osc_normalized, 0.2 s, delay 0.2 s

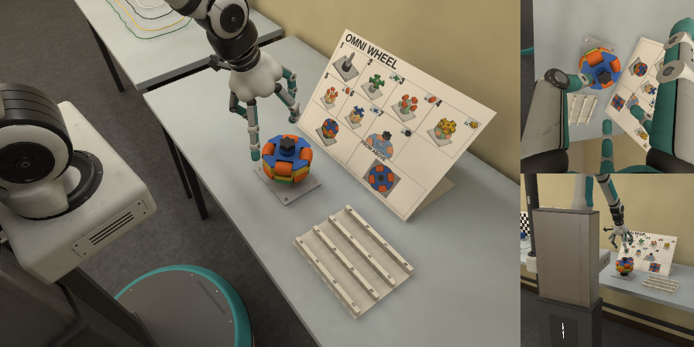R 470 -84 244, 34 -9 -94, 68 -67 31, 80, tips 0 -48 147, 111 -36 130, 28 39 147, -29 39 147, -113 -37 129. Base. Camera 91 -487 711, 40 49 -77, 73 -68 -5

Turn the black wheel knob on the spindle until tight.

done
